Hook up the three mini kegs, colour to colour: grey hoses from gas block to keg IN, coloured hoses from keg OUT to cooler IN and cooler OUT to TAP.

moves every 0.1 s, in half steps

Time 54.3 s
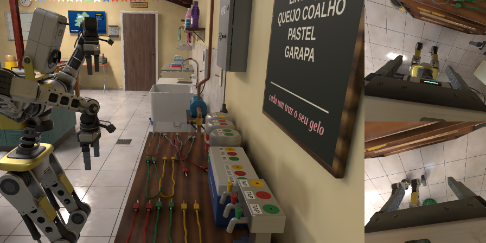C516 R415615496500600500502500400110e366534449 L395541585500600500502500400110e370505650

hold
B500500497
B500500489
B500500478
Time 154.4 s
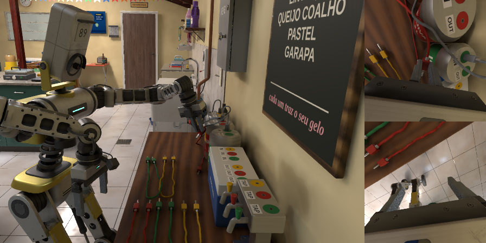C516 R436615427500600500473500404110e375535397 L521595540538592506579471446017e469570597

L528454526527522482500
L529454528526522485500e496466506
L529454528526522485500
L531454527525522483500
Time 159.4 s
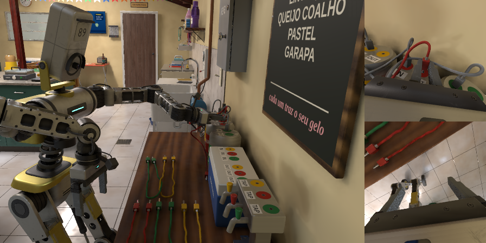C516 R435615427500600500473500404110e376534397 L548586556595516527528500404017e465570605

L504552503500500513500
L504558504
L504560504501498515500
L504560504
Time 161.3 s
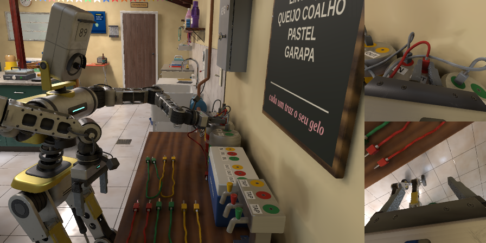C516 R436615427500600500473500404110e376534397 L548589556595515527528500404017e465571606

L498498501500500500510
L498498501500500500505
hold
L499508498
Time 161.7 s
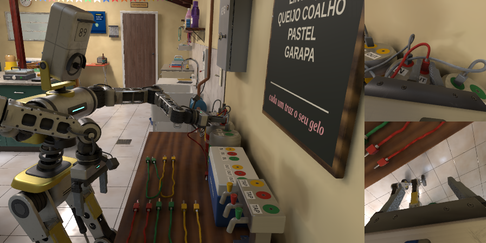C516 R435615428500600500473500404110e376534397 L548588556595515527528500404022e465571606

L496504497
L487492495500500500500
L472484494497498499500
L456482488492496502500
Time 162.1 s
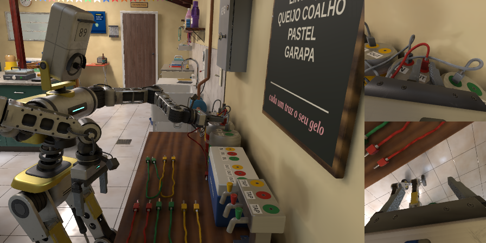C516 R436615428500600500473500404110e376534397 L545586555595515528528499404022e465571606

L448484485485492505500
L452490488477488507500
L459496489473486509500
L462500490470484511500e508496485
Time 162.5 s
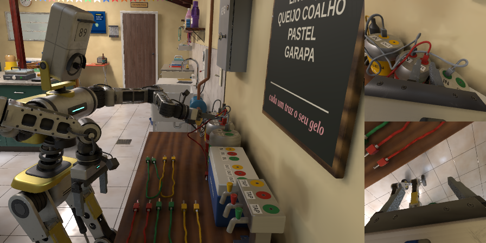C516 R436615427500600500473500404110e376534397 L534584552592524532536485408022e466571605

L464504491470484511500
L467510492470484511500
L470522493470486511500
L473530491470486508500
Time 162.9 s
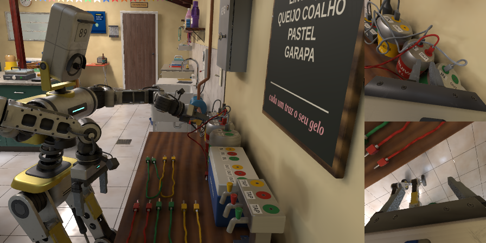C516 R436615427500600500473500404110e375535397 L527586550585540535548468419022e467572602

L475534490470484508500
L476536492470484511500
L476538492470486511500e499520494
L478538491470486511500e498518496
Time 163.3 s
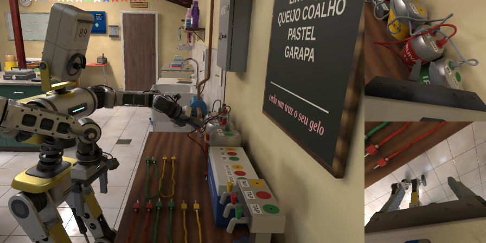C516 R436615427500600500473500404110e375535397 L521594548578554533560454434022e467577600

L479538490470484511500e498520496
L483538493470484511500e496524500
L488540495470486511500e493526504
L495540494471486510500e493520508
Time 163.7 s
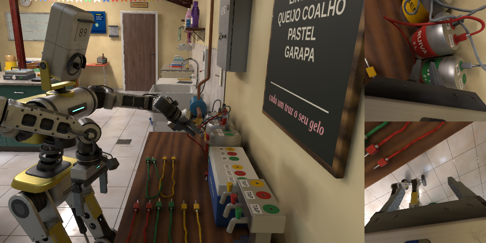C516 R436615427500600500473500404110e376534397 L517603546569567527570446454022e466582600

L502540495471486510500e492520506
L509538496470484511500
L512540496469484509500
L513540496469486509500
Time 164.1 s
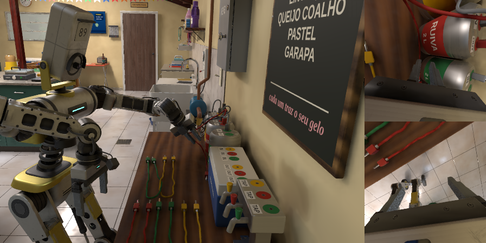C516 R436615427500600500473500404110e376534397 L519612545561577518579443476022e464587602

L515538495470486511500
L515538495470486511500
L513536496471486510500
L513532498475488508500
